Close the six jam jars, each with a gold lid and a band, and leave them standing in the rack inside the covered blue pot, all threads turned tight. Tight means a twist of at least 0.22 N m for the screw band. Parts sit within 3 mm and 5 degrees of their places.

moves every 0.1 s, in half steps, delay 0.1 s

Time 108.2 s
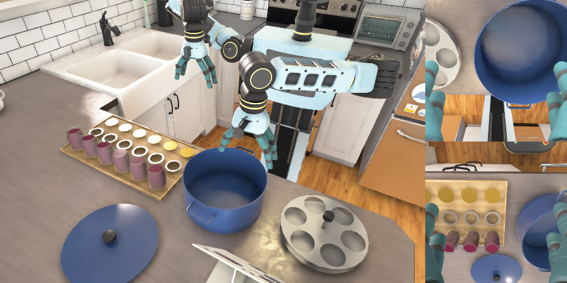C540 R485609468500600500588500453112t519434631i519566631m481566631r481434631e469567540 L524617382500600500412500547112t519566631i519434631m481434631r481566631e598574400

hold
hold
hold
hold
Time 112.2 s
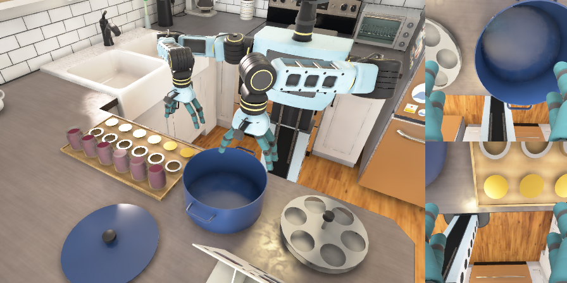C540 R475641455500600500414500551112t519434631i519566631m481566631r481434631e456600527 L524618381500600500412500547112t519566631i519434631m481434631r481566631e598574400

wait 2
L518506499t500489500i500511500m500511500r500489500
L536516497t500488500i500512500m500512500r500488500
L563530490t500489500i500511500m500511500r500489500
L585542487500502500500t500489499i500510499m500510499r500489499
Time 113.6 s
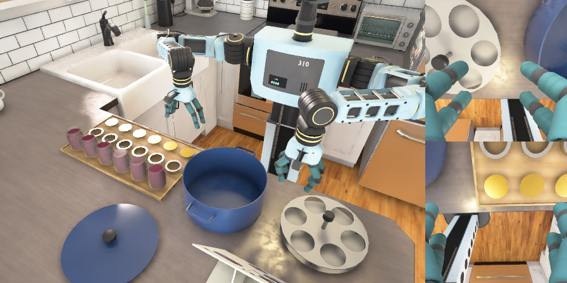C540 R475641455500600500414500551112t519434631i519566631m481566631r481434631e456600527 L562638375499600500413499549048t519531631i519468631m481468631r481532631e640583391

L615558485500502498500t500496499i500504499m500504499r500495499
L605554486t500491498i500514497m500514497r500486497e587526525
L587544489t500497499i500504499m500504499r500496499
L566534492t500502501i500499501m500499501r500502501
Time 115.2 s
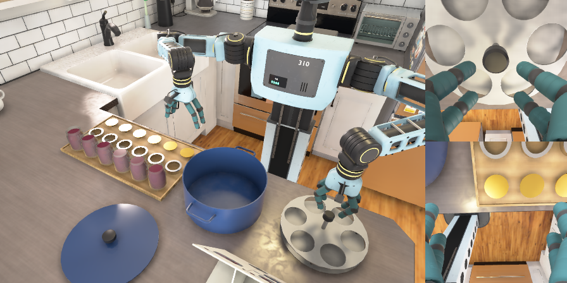C540 R475641454500600500414500551112t519434631i519566631m481566631r481434631e456600527 L587660371500600500414500551040t519528631i519472631m481472631r481528631e659592396

L502524502
L502512502
hold
Lt500494500i500506500m500506500r500494500
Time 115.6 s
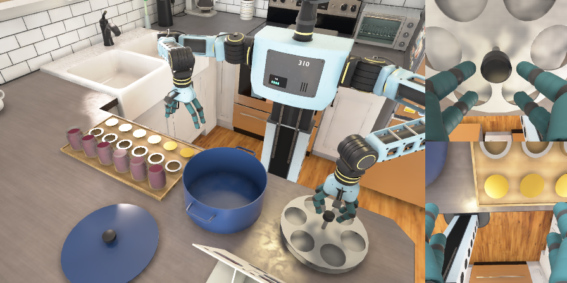C540 R475641455500600500414500551112t519434631i519566631m481566631r481434631e456600527 L587663371500600500414500551040t519528631i519472631m481472631r481528631e658593395

Lt500488500i500512500m500512500r500488500
Lt500488500
Lt500498500i500502500m500502500r500498500
Lt500490496i500515494m500513495r500487495
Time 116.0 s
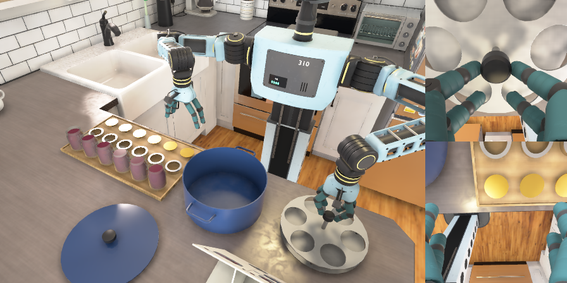C540 R475641455500600500414500551112t519434631i519566631m481566631r481434631e456600527 L587663371500600500414500551026t519520632i519478632m481482631r481518631e658593395

Lt500480490i500531485m500526486r500474486
Lt500473485i500539476m500535478r500465478
Lt500474486i500538477m500525483r500475483
Lt500472486i500541475m500523485r500477485
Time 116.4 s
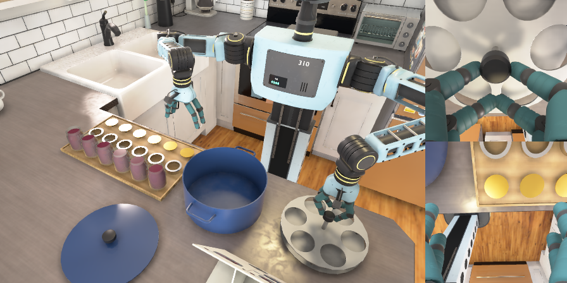C540 R475641454500600500414500551112t519434631i519566631m481566631r481434631e456600527 L587664371500600500414500551023t519519630i519480630m481495625r481505625e658593395

hold
L500496502500500500500
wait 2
L500480502
L497462505
L489436508
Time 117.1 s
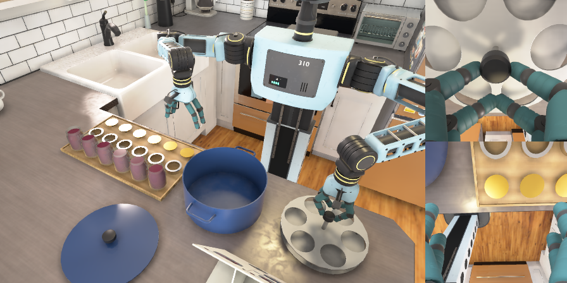C540 R475641454500600500414500551112t519434631i519566631m481566631r481434631e456600527 L587663371500600500414500551022t519518630i519480630m481495625r481505625e658593395

L478412513e488470498
L466394517e477458495
L457386521
L449382524
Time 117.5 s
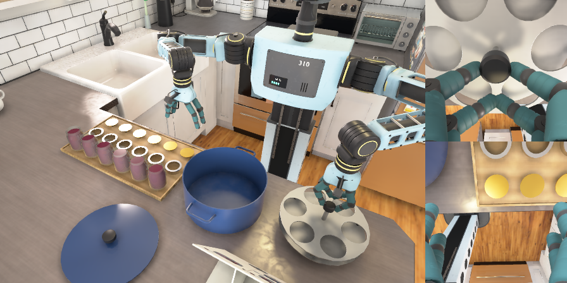C540 R476641454500600500414500551112t519434631i519566631m481566631r481434631e456600527 L583649373500600500414500551022t519518630i519480631m481495625r481505625e656587395

L442386529
L427402537
L412422544
L398448550e405460488
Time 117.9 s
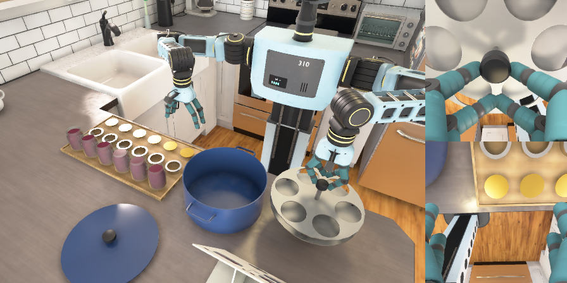C540 R475641454500600500414500551112t519434631i519566631m481566631r481434631e456600527 L573632377500600500414500551022t519518630i519480631m481495625r481505625e646580393

L389470553
L385486554
L383492556
L385496556
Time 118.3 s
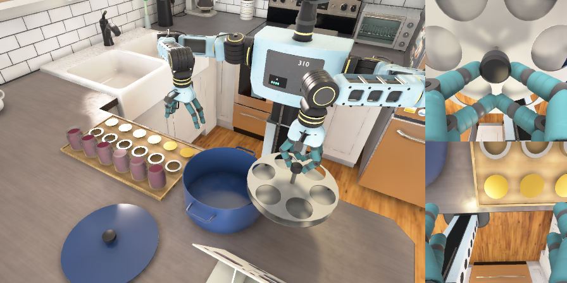C540 R475641454500600500414500551112t519434631i519566631m481566631r481434631e456600527 L557627384501600500414501551022t519518630i519480631m481495625r481505625e633576392

L385496556498502502500
L385496556
L383496554
L385496554e385498542
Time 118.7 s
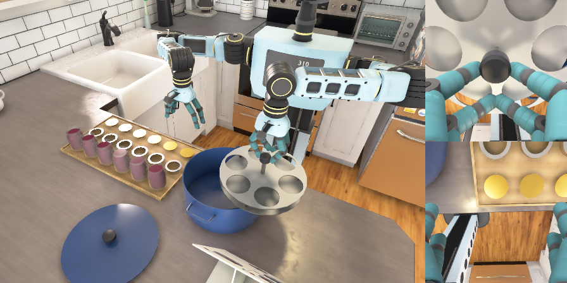C540 R475641454500600500414500551112t519434631i519566631m481566631r481434631e456600527 L537627393501600500414501551022t519518630i519480631m481495625r481505625e614575394

L390496551e390502547
L410496544t500473488e408504546
L432496535e429506539
L461496520e457506525
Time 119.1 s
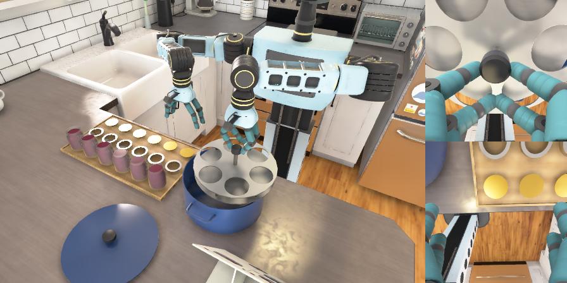C540 R475641455500600500414500551112t519434631i519566631m481566631r481434631e456600527 L517627402501600500414501552022t518518630i519480631m481495625r481505625e592575402

Le480502513
hold
hold
hold
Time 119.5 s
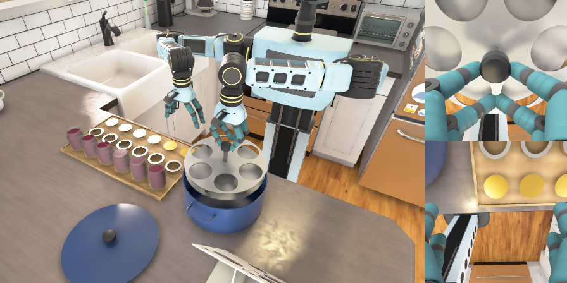C540 R475641454500600500414500551112t519434631i519566631m481566631r481434631e456600527 L513627404500600500414500552022t518518630i519480631m481495625r481505625e590576404

hold
hold
hold
L507494503
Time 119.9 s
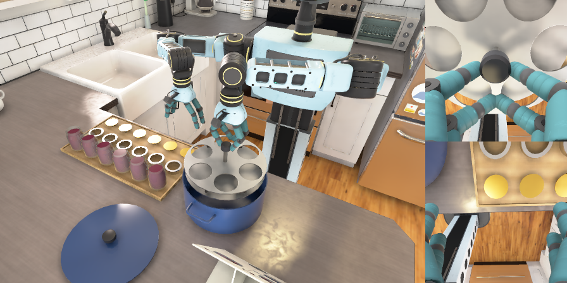C540 R475641455500600500414500551112t519434631i519566631m481566631r481434631e456600527 L513627404500600500414500552022t518518630i519480631m481495625r481505625e590576404

L509494503
hold
hold
hold
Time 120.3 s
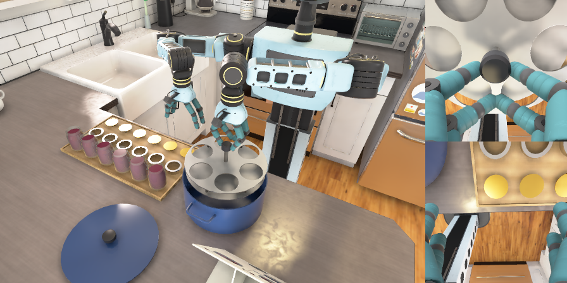C540 R475641455500600500414500551112t519434631i519566631m481566631r481434631e456600527 L514627404500600500414500551022t518518630i519480631m481495625r481505625e591575403

L502514502
L502534502
L502564502
L502586502
